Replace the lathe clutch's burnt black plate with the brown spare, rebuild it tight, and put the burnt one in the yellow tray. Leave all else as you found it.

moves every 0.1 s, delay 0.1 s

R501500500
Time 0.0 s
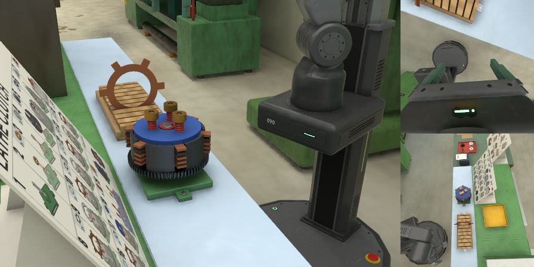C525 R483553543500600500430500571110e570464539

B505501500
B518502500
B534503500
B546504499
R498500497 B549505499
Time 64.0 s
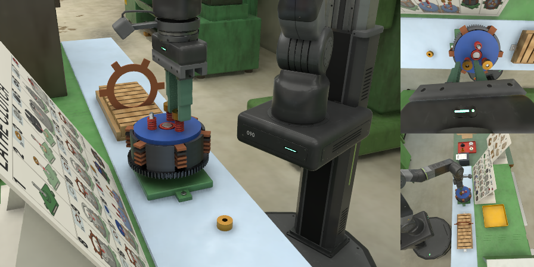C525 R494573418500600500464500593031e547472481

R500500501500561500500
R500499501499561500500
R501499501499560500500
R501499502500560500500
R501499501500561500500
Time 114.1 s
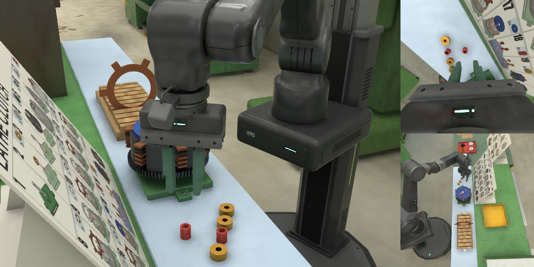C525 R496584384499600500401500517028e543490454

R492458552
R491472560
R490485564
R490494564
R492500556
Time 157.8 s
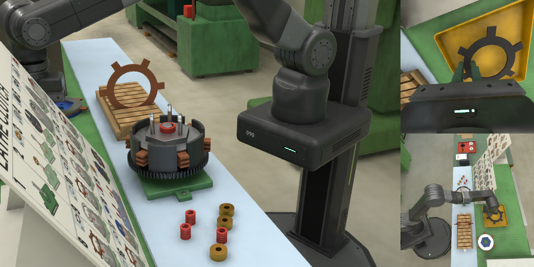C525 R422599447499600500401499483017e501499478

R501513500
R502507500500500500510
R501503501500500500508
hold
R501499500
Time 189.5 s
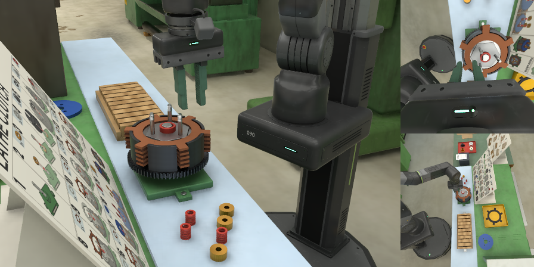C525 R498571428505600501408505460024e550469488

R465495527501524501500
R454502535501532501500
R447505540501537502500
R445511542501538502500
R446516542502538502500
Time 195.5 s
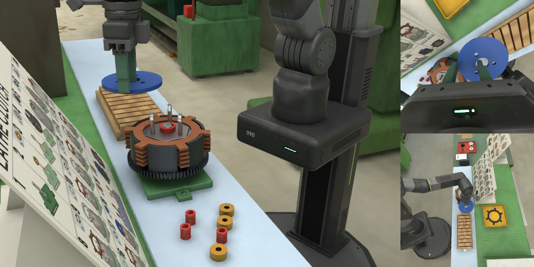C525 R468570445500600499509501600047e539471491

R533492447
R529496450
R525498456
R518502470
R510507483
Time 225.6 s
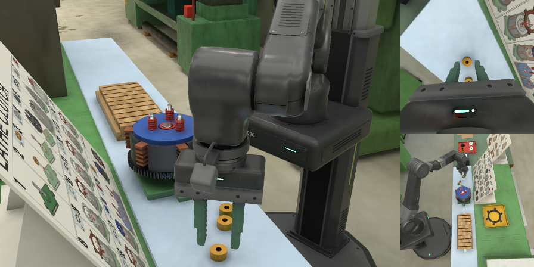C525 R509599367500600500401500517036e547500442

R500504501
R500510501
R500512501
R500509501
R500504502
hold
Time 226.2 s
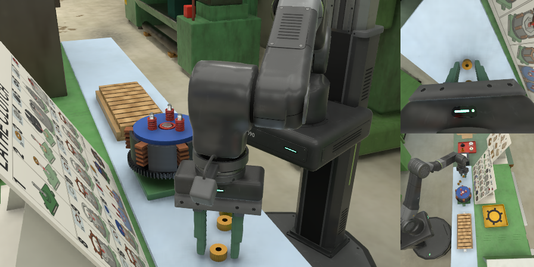C525 R509603367500600500401500517036e546502441

hold
R500499501500500500480
hold
hold
hold
hold
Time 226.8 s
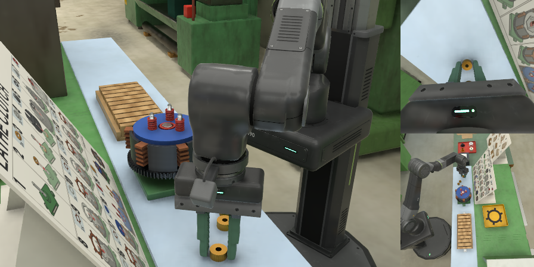C525 R509604367500600500401500517024e546502441

hold
R500499501
R500499501500500500490
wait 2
R500486501
R500472502
R499464507499497500500
R496464515500492500500
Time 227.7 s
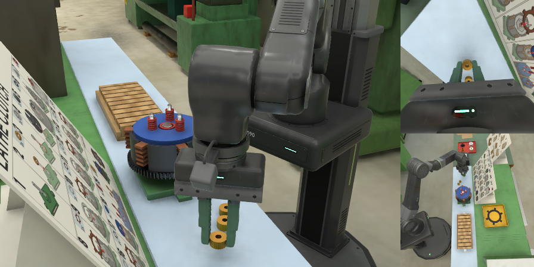C525 R509596368500600500401500516023e547500442

R490464530500483500500
R486463543500476500500
R484461551500471500500
R483462555501468500500
R482466558501466500500
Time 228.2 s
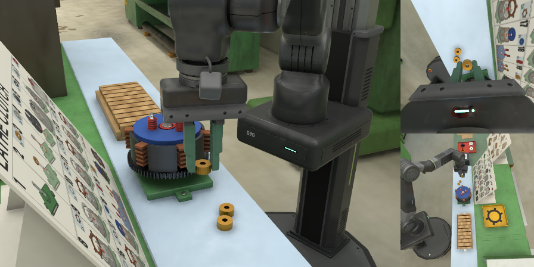C525 R502577387500600499403500477023e547485459

R481472560501465500500
R480482562500464500500
R480491562500464500500
R483496555501469501500
R486499544501475501500
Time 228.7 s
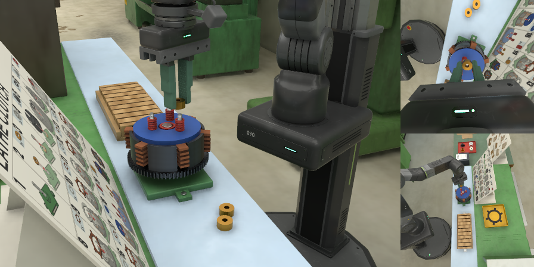C525 R492567419501600499436500423023e548472482

R491504529501483500500
R495508516500490500500
R498507507
hold
hold
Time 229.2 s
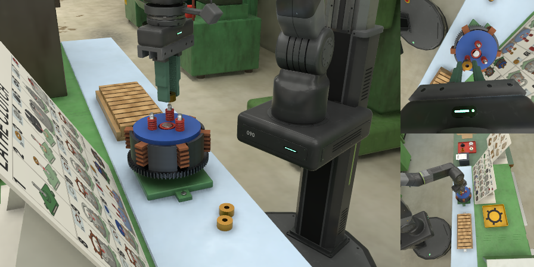C525 R488569430500600500455500411023e548470489

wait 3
R501499500
hold
hold
R501500501500499500500
hold
hold
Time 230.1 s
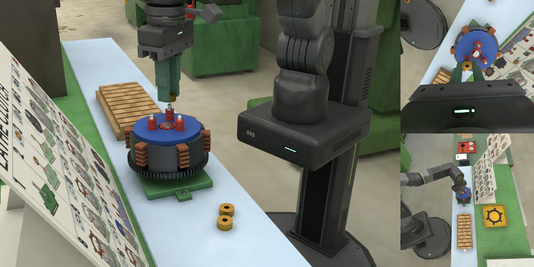C525 R489569430500600500455500411023e548470488

R500502501
R500506500
R500507500
R501506501500504500500
R501503501500524500500
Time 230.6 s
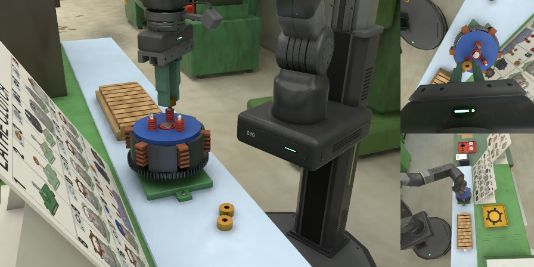C525 R488571429500600500456500410023e547470487

R500501501500544500500
R500500501500554500500
R500500501500556500500
R500500501500557500500
R500500501500557500500
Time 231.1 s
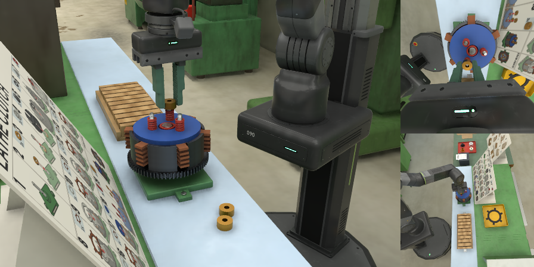C525 R489572429500600500406500465023e547470487

R500500501500557500500
R500500501500556500500
R500500501500556500500
R500500501500557500500
R500500501500557500500
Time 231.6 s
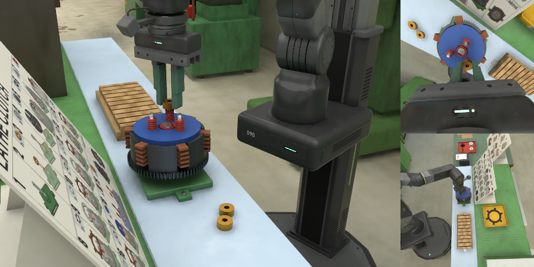C525 R489573429500600500423500563023e547470487

R500500501500557500500
R500500501500556500500
R499500501500556500500
R499500501500557500500
R499500501500557500500
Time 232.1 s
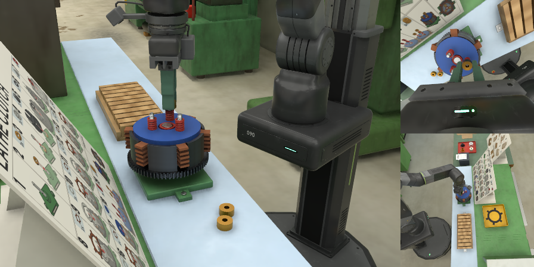C525 R489573429500600500516500599023e547470487

R500500501500557500500
R500500501500556500500
R500500501500556500500
R500500502500557500500
R500500502500557500500
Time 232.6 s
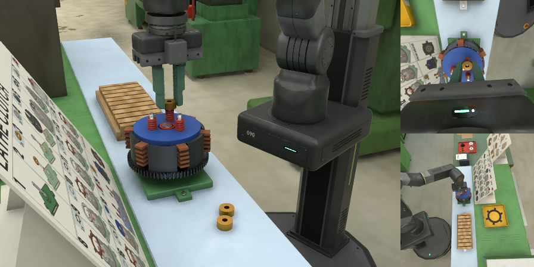C525 R489573429500600500594500535023e547470487

R500500502500553500500
R500500501500533500500
R500500501500512500500
hold
hold
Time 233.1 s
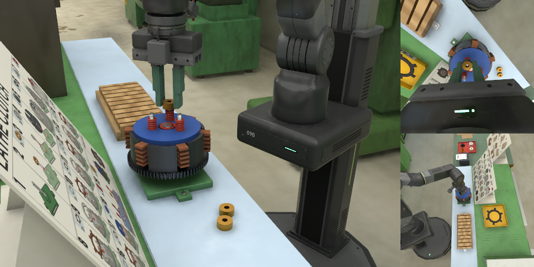C525 R489573429500600500594500465023e547470487

R500500502500500500510
R500500502500500500508
hold
hold
hold
hold
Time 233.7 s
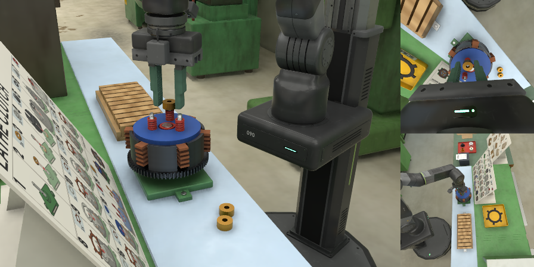C525 R488573430500600500593500464031e547470487

R501499500500496500500
R501499500500475500500
R500499501500453500500
R500499501500442500500
R501499501500440500500
R501500501499439500500
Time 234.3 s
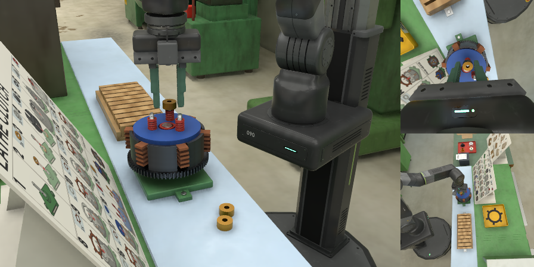C525 R488573429500600500598500521031e546470487

R501500501499439500500
R500499501500440500500
R500499500500440500500
R500499500500439500500
R501499501500439500500
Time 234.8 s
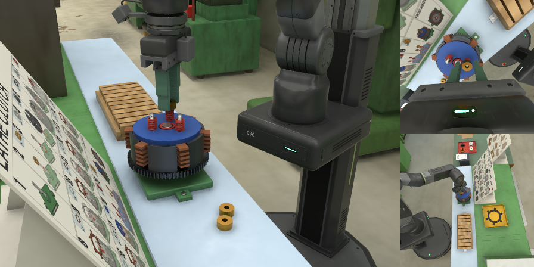C525 R488573429500600500524500597031e546470487

R501499501500440500500
R501500501500440500500
R500500501500440500500
R500499501500439500500
R500499501500439500500
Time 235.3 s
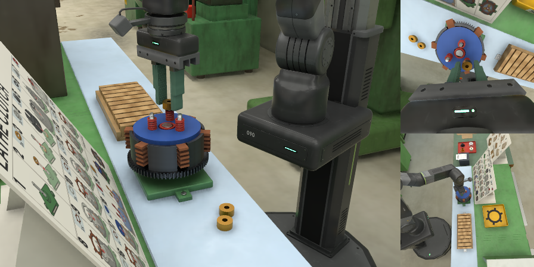C525 R489573429500600500423500563031e546470487

R501499501500440500500
R501500501500440500500
R501499501499439500500
R501499501499439500500
R500499501500440501500
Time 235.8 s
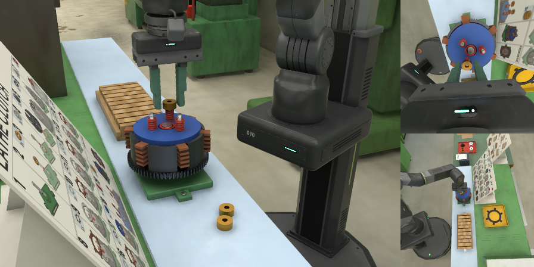C525 R489573429500600500409500458031e546470487

R500500501500440501500
R501500501500440500500
R501499501500439500500
R500499500500439500500
R500499500500440500500
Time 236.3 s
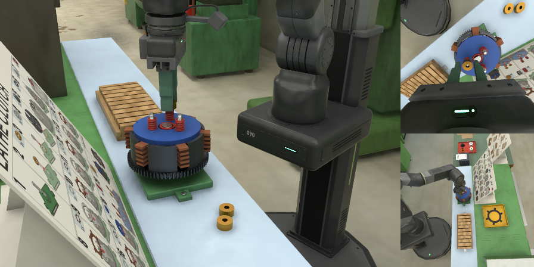C525 R489573430500600500487500401031e547470487

R500499501500444500486
R501499501499464500500
hold
R501500501500498500500
hold
